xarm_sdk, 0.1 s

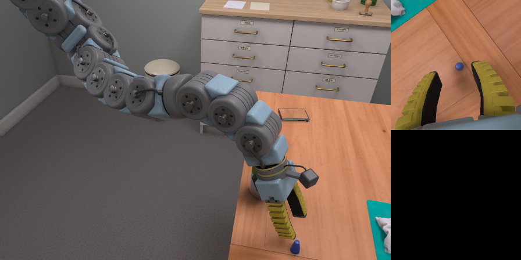R 452 -645 834, 22 -41 -89, -88 -47 0, 51. Base. Camera 35 -964 1416, 40 71 -58, 87 -49 0
arm.set_servo_cartesian([451.9, -645.0, 834.1, -179.7, -27.7, -62.3])
arm.set_gripper_position(475)
base.move(0.0, 0.0, 0.0)

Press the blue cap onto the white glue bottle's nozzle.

arm.set_servo_cartesian([451.7, -646.2, 829.1, -179.9, -27.9, -62.2])
arm.set_gripper_position(466)
base.move(0.1, 0.1, 0.0)
